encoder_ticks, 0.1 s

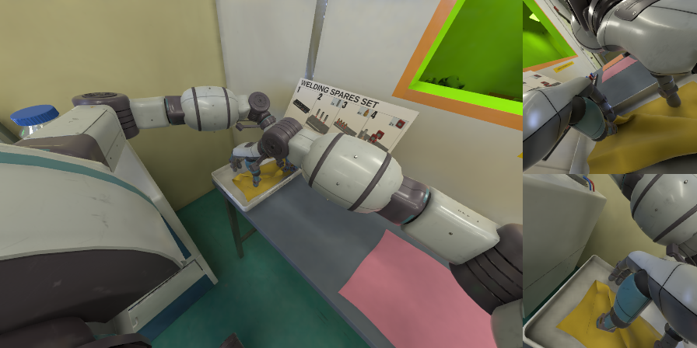R joints 107 -5 -87 96 70 -53 7, 479 437 31, 0 10 -100, -7 99 10, 85, tips 21 5 153, 30 110 155, 6 111 154. L joints 84 76 -59 100 135 -67 -81, 616 361 30, 1 -31 -95, -4 95 -31, 5, tips 22 -43 154, 29 -60 148, 6 -76 155. Torso joints 335. Base. Head 48 45. Camera 218 60 487, 47 53 -71, 74 -67 0
3269,1997,1056,3137,2841,1442,2123,85,21,5,153,30,110,155,6,111,154,2999,2918,1375,3185,3581,1291,1122,5,22,-43,154,29,-60,148,6,-76,155,335,0,0,2048,2593,2560

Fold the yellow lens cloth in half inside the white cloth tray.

3268,1997,1055,3136,2841,1443,2122,85,21,5,153,30,110,155,6,111,154,2997,2916,1374,3183,3582,1292,1119,0,22,-52,153,29,-55,145,6,-76,155,335,0,0,2048,2593,2560
